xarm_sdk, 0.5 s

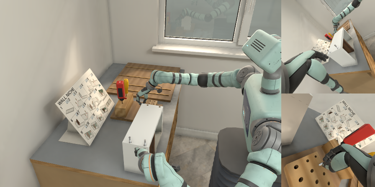R 633 -276 96, 0 0 -100, 94 34 0, 0, tips 13 34 103, 20 47 105, 6 44 104. L 480 314 234, 15 -21 -97, -55 79 -26, 81, tips 12 10 103, 20 -89 104, 5 -90 106. Base. Camera 330 887 912, 22 -82 -52, -97 -25 -2
right.set_servo_cartesian([632.7, -276.0, 96.3, 179.8, 0.0, 109.8])
right.set_gripper_position(0)
right.move_thumb(12.7, 33.9, 103.3)
right.move_index(19.5, 47.3, 104.6)
right.move_middle(5.5, 44.1, 103.7)
left.set_servo_cartesian([480.3, 314.3, 234.3, -165.1, 0.2, -145.0])
left.set_gripper_position(850)
left.move_thumb(12.4, 10.1, 103.4)
left.move_index(20.1, -89.0, 104.0)
left.move_middle(5.3, -89.5, 105.7)
base.move(0.0, 0.0, 0.0)

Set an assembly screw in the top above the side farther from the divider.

right.set_servo_cartesian([632.9, -275.6, 165.2, 179.9, 0.0, 109.9])
right.move_thumb(13.6, 39.3, 101.5)
right.move_index(18.8, 43.7, 103.3)
right.move_middle(5.5, 43.2, 103.2)
left.set_servo_cartesian([480.1, 314.3, 234.2, -165.1, 0.2, -145.0])
left.move_thumb(12.4, 10.4, 103.5)
left.move_index(20.2, -89.1, 104.0)
left.move_middle(4.8, -88.9, 105.3)
base.move(0.1, 0.0, 0.0)
